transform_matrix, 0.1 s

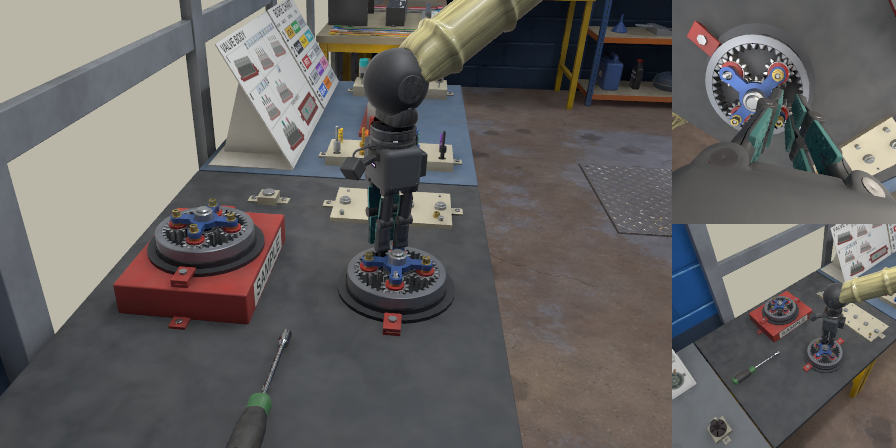R 666 -283 72, 1 0 -100, 66 -75 0, 15. Base. Camera 456 475 509, 32 -82 -47, -93 -36 0
matrix: 0.749 0.662 0.005 0.666 0.662 -0.749 0.004 -0.283 0.006 0.001 -1.000 0.072; gripper: 0.015
base: 0.000 0.000 0.000

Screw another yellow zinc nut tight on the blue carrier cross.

matrix: 0.750 0.662 0.004 0.665 0.662 -0.750 0.005 -0.282 0.006 -0.001 -1.000 0.072; gripper: 0.000
